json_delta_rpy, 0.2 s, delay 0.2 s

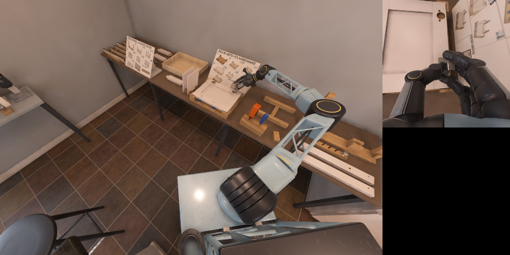R 915 -335 151, 53 35 -77, 64 -76 9, 9, tips 0 -10 174, 30 0 176, 0 22 179, -30 -9 170. Base. Head -8 56. Camera 11 193 923, 56 -7 -83, -13 -99 0

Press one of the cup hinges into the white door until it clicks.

{"arm": {"position": {"x": 0.3, "y": 0.5, "z": 0.4}, "rotation": {"roll": 0.0, "pitch": -0.4, "yaw": 0.2}, "grip": 0.00}}
